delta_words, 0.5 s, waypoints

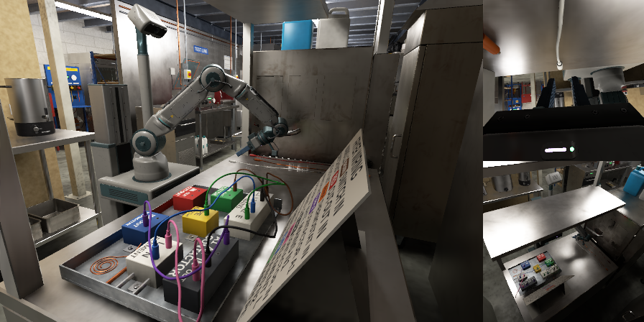R -2 303 1193, -77 59 24, -32 -3 -95, 28. Base. Camera 356, 0 28 96, 100 -1 0

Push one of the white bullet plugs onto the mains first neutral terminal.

R left 4 down 6 away 4 tipaway 2 B500500500
